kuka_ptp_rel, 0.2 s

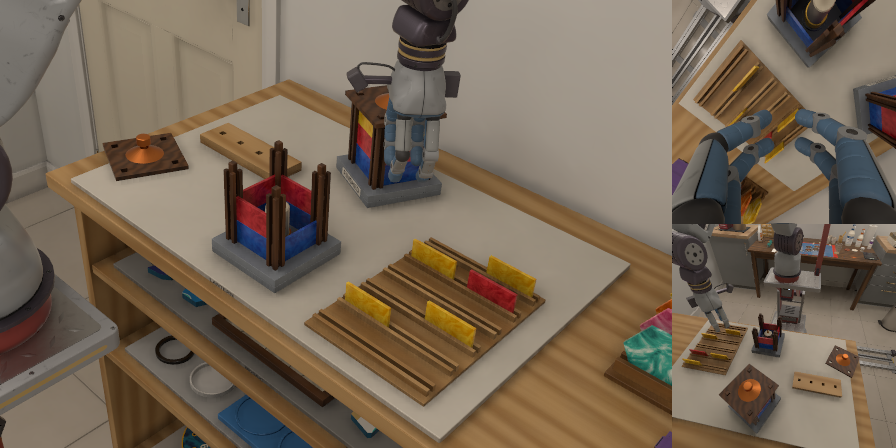R joints 19 33 101 1 47 -67, 738 -180 1071, -1 1 -100, 67 74 0, 25, tips 19 -20 146, 18 21 146, -18 20 146, -18 -20 146. Torso joints 534. Camera -44 -733 1624, 62 54 -57, 68 -73 5

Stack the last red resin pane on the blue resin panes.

PTP_REL {A1 3.26, A2 2.84, A3 -5.79, A4 -0.17, A5 2.52, A6 5.07}
GRIP(25.2)
